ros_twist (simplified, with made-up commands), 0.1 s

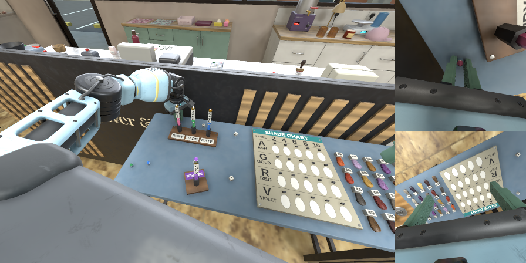R 399 -280 1180, 0 0 -100, 0 100 0, 110. L 635 337 865, 0 0 -100, -91 41 0, 16. Base. Head 22 47. Camera 147 30 1386, 63 26 -73, 38 -92 0

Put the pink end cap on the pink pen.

right_twist: {linear: {x: 0.000, y: 0.000, z: 0.000}, angular: {x: 0.00, y: 0.00, z: 0.00}}
right_gripper: {position: 0.110}
left_twist: {linear: {x: 0.001, y: -0.004, z: 0.000}, angular: {x: 0.00, y: 0.00, z: 0.00}}
left_gripper: {position: 0.009}
cmd_vel: {linear: {x: 0.000, y: 0.000}, angular: {z: 0.00}}
head: {pan: 0.00, tilt: 0.00}
